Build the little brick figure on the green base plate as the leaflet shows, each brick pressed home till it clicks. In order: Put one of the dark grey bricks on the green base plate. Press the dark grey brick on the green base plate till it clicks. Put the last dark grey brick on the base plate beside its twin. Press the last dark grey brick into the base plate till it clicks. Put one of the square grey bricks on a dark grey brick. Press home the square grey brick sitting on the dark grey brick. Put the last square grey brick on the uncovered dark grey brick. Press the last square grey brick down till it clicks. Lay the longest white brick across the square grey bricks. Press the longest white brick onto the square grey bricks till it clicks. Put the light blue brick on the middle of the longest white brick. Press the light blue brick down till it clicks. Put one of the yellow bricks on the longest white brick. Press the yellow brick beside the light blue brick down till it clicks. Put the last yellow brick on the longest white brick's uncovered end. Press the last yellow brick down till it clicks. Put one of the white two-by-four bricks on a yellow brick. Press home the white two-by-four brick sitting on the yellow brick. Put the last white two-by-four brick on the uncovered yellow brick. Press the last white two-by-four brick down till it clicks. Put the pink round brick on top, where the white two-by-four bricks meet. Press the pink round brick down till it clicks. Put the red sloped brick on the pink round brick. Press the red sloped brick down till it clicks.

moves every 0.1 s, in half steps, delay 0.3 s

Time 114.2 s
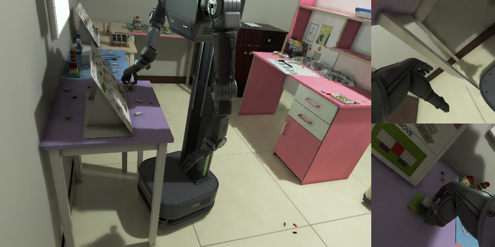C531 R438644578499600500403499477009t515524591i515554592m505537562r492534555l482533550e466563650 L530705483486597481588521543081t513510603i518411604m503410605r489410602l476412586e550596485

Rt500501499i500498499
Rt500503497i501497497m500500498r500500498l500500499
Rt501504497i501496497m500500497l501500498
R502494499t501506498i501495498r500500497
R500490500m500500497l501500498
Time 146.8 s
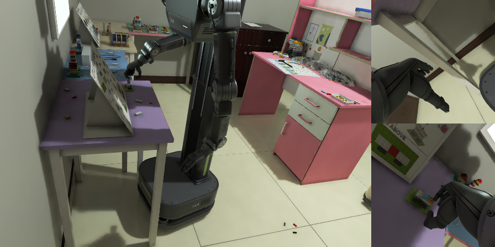C531 R442637583500600500402500480017t513519590i514560593m505537562r492534555l482532550e522571631 L530705483485597481588521543081t513510603i518411604m503410605r489410602l476412586e550596484

L529504491495488487500
L552508485490480476500
L574508481490472463500
L595508479490464452500e536488483
L609504482494458442500e545484478
L617500490502454435500e553480477
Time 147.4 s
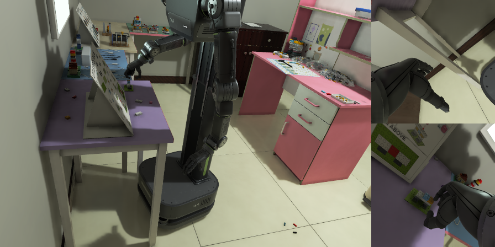C531 R442637583500600500402500480017t513519590i514559592m505537562r492534555l482532550e521571631 L536706481496597477586515549081t513510603i518411604m503410605r489410602l476412586e552595483

L610492495511454431500e556474469
L592482499523456435500e559468465
L563474496537458442500e562462460
L525464488547464457500e564456455
L480452467554472478500e562450451
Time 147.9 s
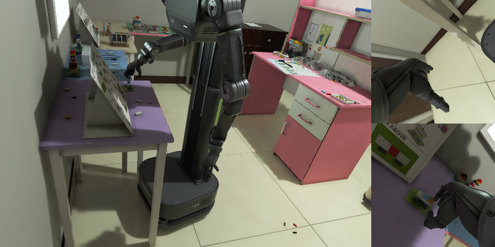C531 R442637583500600500402500480017t513519590i514559592m505537562r492534555l482532550e521571631 L561706479545588484565480573081t513510603i518411604m503410605r489410602l476412586e563591478

L436438442554484500500e561444448
L395420411549498521500e556438447
L367400383540512540500e551434445
L347376361528524553500e546432447
L337354352515536563500e537430448
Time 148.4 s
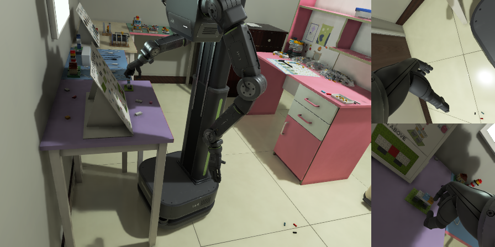C531 R442637583500600500402500480017t513519590i514559592m505537562r492534555l482532550e521571631 L562696475562574525541442570081t513510603i518411604m503410605r489410602l476412586e576580468

R500500500 L336336355503544566500e531434453
L343326367491550564500e525436455
L356324388482552561500e519442460
L372330411477550555500e514448464
L391346434476544546500e510454472
